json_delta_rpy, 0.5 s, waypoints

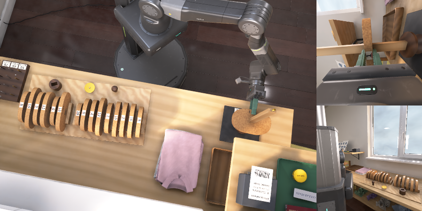R 705 70 174, 64 -77 0, 0 -1 -100, 20. Base. Camera 623 -439 1478, -16 14 -98, 62 78 1

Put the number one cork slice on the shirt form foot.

{"arm": {"position": {"x": -0.8, "y": -0.9, "z": -89.0}, "rotation": {"roll": 0.0, "pitch": 0.0, "yaw": 0.1}, "grip": 0.00}, "base": {"forward": -0.1, "left": -0.1, "turn_left": 0.0}}
